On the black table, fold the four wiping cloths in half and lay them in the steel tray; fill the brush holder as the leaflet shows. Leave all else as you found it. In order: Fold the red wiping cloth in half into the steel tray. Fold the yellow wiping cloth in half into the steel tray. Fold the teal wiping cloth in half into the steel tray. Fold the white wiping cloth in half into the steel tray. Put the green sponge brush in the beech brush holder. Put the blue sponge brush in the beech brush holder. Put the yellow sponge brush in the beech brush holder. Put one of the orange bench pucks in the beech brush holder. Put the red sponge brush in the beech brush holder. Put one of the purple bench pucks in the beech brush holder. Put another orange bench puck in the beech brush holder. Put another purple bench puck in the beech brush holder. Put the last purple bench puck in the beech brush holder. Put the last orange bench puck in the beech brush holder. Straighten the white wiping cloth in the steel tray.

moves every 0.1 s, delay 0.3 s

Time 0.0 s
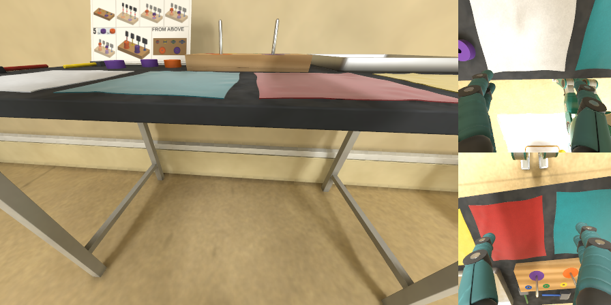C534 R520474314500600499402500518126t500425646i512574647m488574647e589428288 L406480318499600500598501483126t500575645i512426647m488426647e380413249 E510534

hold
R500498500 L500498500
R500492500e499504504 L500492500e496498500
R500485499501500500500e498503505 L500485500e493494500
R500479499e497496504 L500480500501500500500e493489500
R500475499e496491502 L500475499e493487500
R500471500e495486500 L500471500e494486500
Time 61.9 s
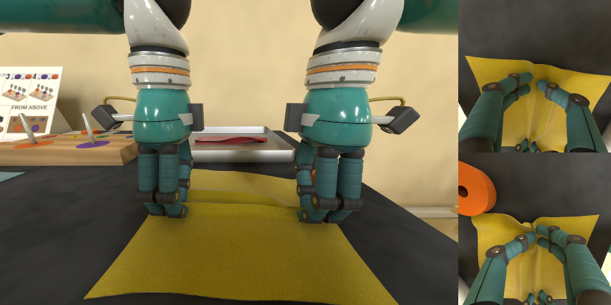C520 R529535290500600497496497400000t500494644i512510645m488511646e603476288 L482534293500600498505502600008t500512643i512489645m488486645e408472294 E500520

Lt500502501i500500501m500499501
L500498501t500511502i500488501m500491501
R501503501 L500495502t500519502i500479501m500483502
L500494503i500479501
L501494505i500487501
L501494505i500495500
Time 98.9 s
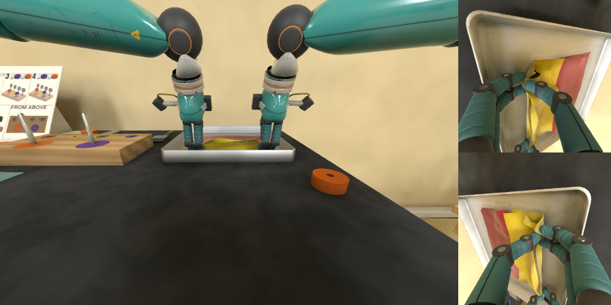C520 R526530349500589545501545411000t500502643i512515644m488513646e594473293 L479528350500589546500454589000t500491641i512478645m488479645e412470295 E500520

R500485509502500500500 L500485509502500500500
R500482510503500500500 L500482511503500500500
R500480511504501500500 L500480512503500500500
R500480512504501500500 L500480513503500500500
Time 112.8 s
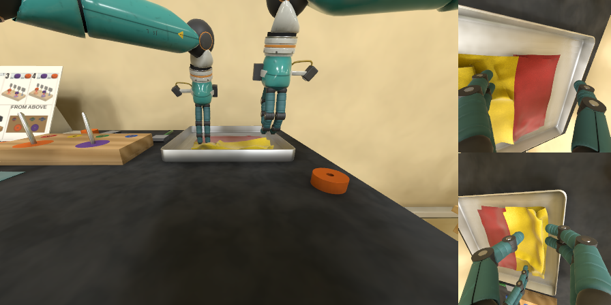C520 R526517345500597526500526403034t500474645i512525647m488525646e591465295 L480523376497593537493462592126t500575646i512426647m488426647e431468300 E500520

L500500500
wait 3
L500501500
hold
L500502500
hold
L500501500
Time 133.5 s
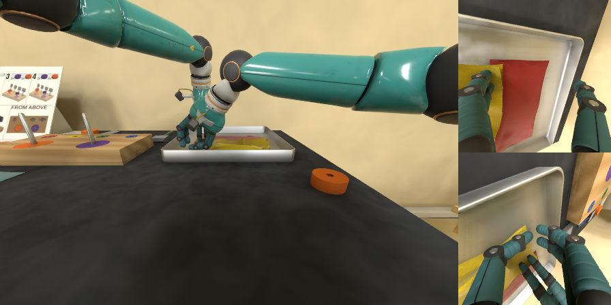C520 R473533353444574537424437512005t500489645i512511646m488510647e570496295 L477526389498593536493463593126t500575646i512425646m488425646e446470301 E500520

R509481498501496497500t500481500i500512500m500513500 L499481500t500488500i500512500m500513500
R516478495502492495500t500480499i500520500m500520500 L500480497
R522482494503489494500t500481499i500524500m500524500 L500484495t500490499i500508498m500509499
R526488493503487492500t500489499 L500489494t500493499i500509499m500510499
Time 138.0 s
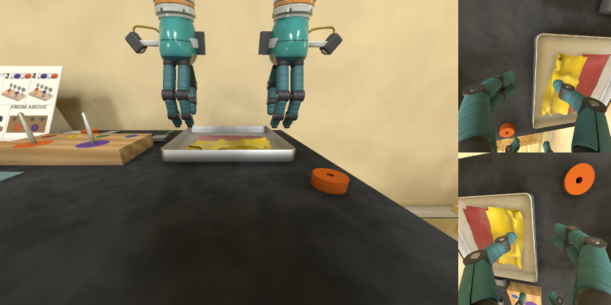C520 R525510325500599515500515401059t500461645i512538646m488537647e595463293 L479508325500599515500485599059t500539645i512463646m488463646e409460294 E500520

R499510476492500500500 L499511475492501500500
R499508483494500500500 L499508482494501500500
R499504491 L500504490497500500500
R500501497
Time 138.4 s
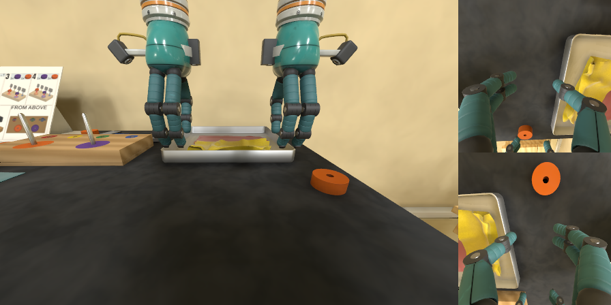C520 R525516312500600503500503400059t500461645i512538646m488537647e596466292 L479514313500600503500497600059t500539645i512463646m488463646e408463293 E500520

hold
hold
hold
B500501500
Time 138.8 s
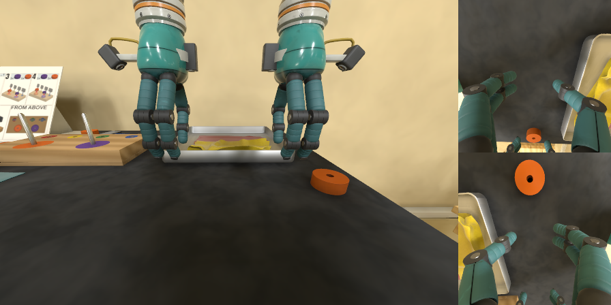C520 R525518307500600498500498400059t500461645i512538646m488537647e597467292 L478516307500600498501502600059t500539645i512463646m488463646e407465293 E500520

B500503500
B499506500
B499509500
B498511500
B498513500
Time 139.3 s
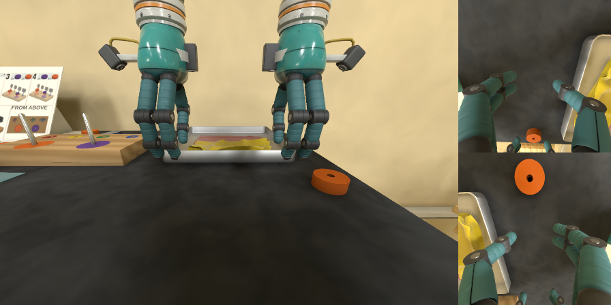C520 R524518307500600498500498400059t500461645i512538646m488537647e596467292 L478516307500600498501502600059t500539645i512463646m488463646e407465293 E500520

B498515500
B498517500
B497520499
B497522499
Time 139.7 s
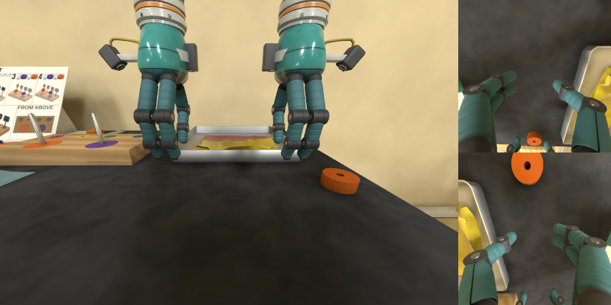C520 R524518308500600498500498400059t500461645i512538646m488537647e596467293 L477516308500600498500502600059t500539645i512463646m488463646e407465293 E500520

B497524500
B497525500
B496527500
B496529500
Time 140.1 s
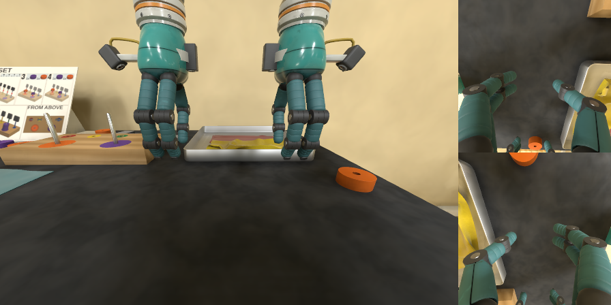C521 R526521313500600498500498400059t500461645i512538646m488537647e599471298 L480519312500600498500502600059t500539645i512463646m488463646e410468298 E500520

B496531499
B496532499
B496533500
B495535500
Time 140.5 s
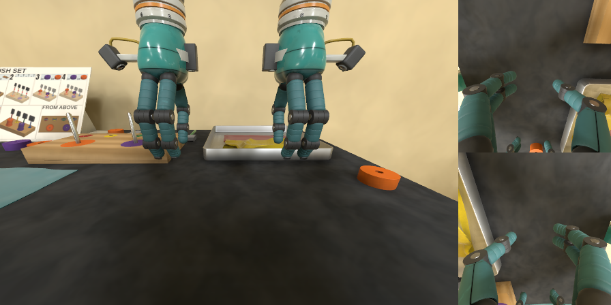C520 R522516306500600498500498400059t500461645i512538646m488537647e594466290 L476515306500600498501502600059t500539645i512463646m488463646e404464292 E500520

B495536499
B495537499
B495538500
B495538500
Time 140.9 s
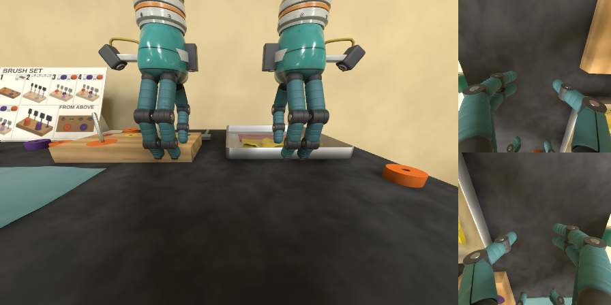C520 R518516308500600498500498400059t500461645i512538646m488537647e590466292 L472515307500600498500502600059t500539645i512463646m488463646e401464293 E500520

B495539500
B495539499
B495540499
B495540499
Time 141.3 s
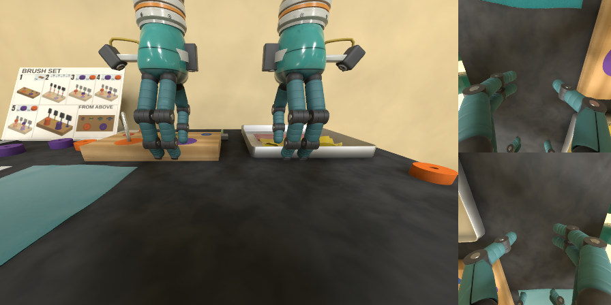C520 R520516309500600498500498400059t500461645i512538646m488537647e592465294 L474514309500600498500502600059t500539645i512463646m488463646e402463295 E500520

B494540500
B494539500
B495539500
B495539499
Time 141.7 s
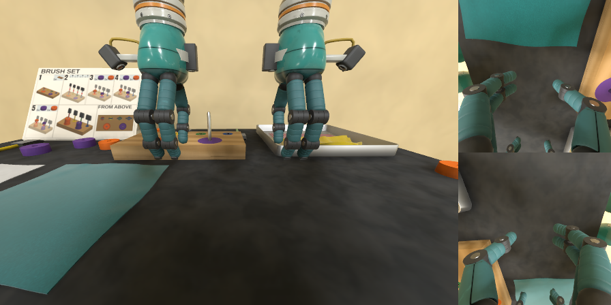C520 R519517309500600498499498400059t500461645i512538646m488537647e591467293 L473516310500600498502502600059t500539645i512463646m488463646e401465296 E500520

B495538499
B495537500
B495537500
B495536499
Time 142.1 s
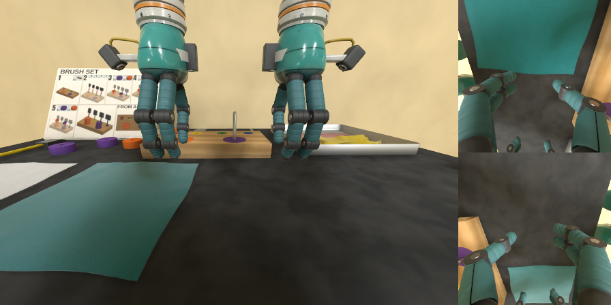C520 R522518305500600498499498400059t500461645i512538646m488537647e596467289 L476516305500600498501502600059t500539645i512463646m488463646e406465292 E500520

B496534499
B496533500
B496531500
B496530500
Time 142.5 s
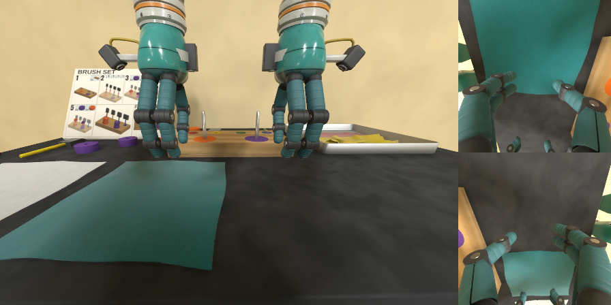C520 R523519309500600498499498400059t500461645i512538646m488537647e596468293 L476517309500600498501502600059t500539645i512463646m488463646e407466295 E500520

B496529500
B496527499
B497525499
B497523500
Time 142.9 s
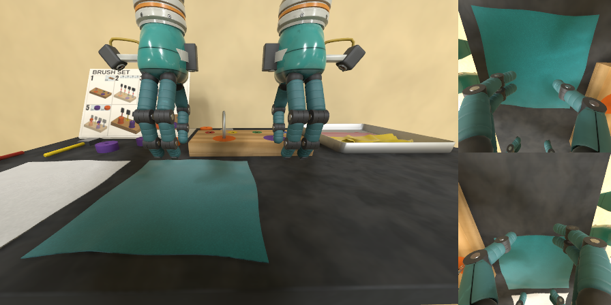C520 R521516310500600498500498400059t500461645i512538646m488537647e595466294 L475515309500600498500502600059t500539645i512463646m488463646e405464295 E500520

B497521500
B497518500
B498516500
B498514500
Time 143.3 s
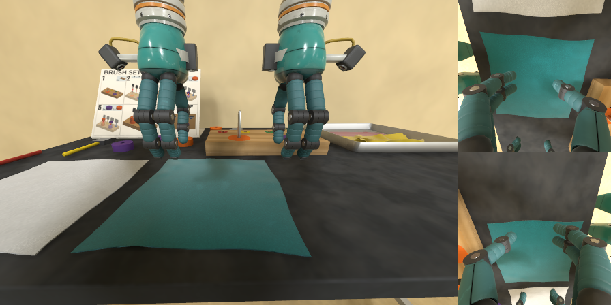C520 R522518313500600498500498400059t500461645i512538646m488537647e595468298 L476517313500600498501502600059t500539645i512463646m488463646e406466299 E500520

B498512500
B499510500
B499508500
B499505499
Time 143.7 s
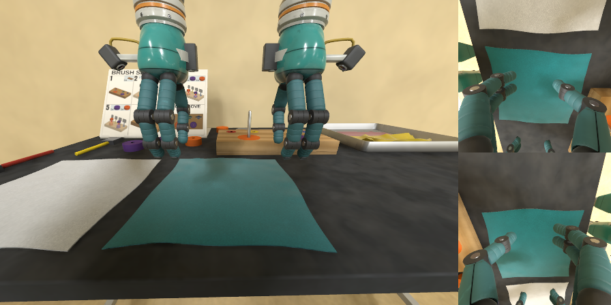C520 R527516306500600498499498400059t500461645i512538646m488537647e600466290 L481515306500600498501502600059t500539645i512463646m488463646e410463292 E500520

B500503500
hold
hold
hold
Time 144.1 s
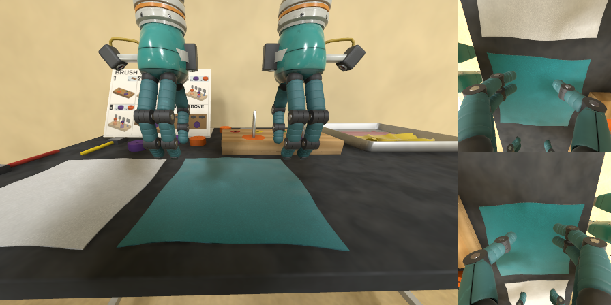C520 R526520307500600498499498400059t500461645i512538646m488537647e598469291 L479518308500600498501502600059t500539645i512463646m488463646e408467294 E500520

hold
hold
R501504501 L500504501
R501509501500501500500 L501509502
R502514501 L502514503500501500500
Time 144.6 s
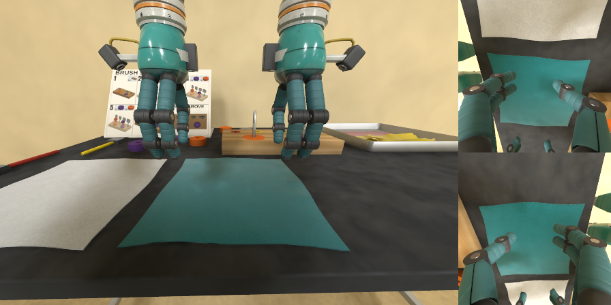C520 R526520307500600498499498400059t500461645i512538646m488537647e598469291 L479518308500600498501502600059t500539645i512463646m488463646e408467294 E500520

R503517502500501500500 L502517503500502500500
R503519502500501500500 L502519503
R503519502500501500500 L502519504500501500500
R502519502500501500500 L501519503
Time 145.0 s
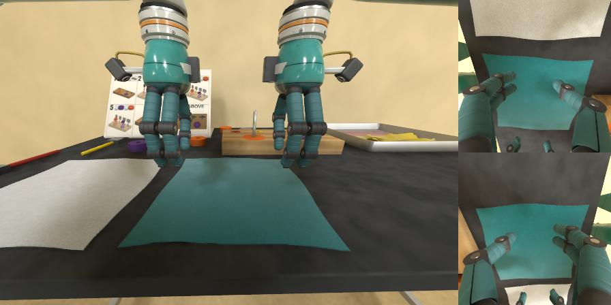C520 R526524308500600498498498400059t500461645i512538646m488537647e598471291 L480523309500600498502502600059t500539645i512463646m488463646e408469294 E500520

R501519501 L501518502501501500500
R500515500500501500500 L500515500
R500510500 L500511500
R500505500
